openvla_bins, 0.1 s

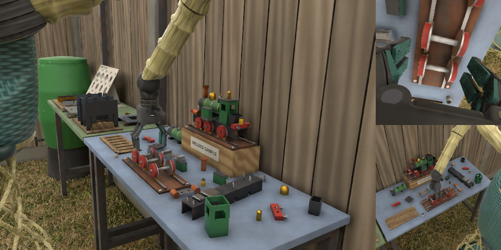R -143 72 1229, -2 97 26, -89 10 -45, 92. Base. Camera 484, 2 -97 -26

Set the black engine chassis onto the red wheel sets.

138 130 117 128 142 131 186 128 128 128
